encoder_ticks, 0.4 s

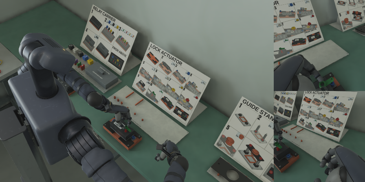R joints 22 69 -50 109 106 -36 -10, 408 -210 123, -29 51 -81, 87 50 0, 15, tips 17 26 106, 17 68 108, 6 43 74, -10 40 66, -22 39 59. L joints 36 42 -82 129 4 -64 100, 374 15 106, -2 -48 -88, -100 2 1, 5, tips 16 -32 124, 16 -58 125, 6 -45 63, -10 -43 56, -22 -41 51. Torso joints 847. Camera -113 -804 1388, 38 56 -73, 82 -57 -1
2300,2838,1478,3285,3259,1640,1937,15,17,26,106,17,68,108,6,43,74,-10,40,66,-22,39,59,2458,2522,1114,3512,2094,1324,3191,5,16,-32,124,16,-58,125,6,-45,63,-10,-43,56,-22,-41,51,847

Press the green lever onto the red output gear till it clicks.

2300,2839,1478,3286,3258,1641,1938,15,18,25,106,17,68,107,6,44,74,-10,40,66,-21,39,59,2443,2527,1110,3505,2080,1339,3194,0,17,-38,123,17,-53,124,6,-44,64,-10,-42,57,-22,-41,51,847
